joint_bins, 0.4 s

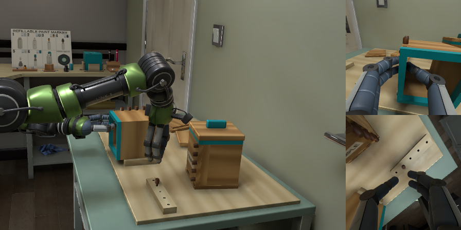R joints 1 24 84 25 -85 134, 634 -196 914, -8 -8 -99, -67 -74 11, 19, tips 0 -19 146, 12 17 147, -12 18 147. L joints -15 -11 88 119 -24 -32, 590 95 913, 100 8 0, 8 -100 -2, 5, tips 0 11 143, 12 -11 145, -12 -11 145. Torso joints 661. Base. Camera 312 -1055 1296, 37 89 -28, 93 -37 6

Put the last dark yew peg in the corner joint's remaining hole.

129 128 126 127 129 126 39 128 128 128 128 128 128 128 128 128 128 128 128 128 128 128 0 128 128 128 128 128 128 128 128 128 128 128 128 128
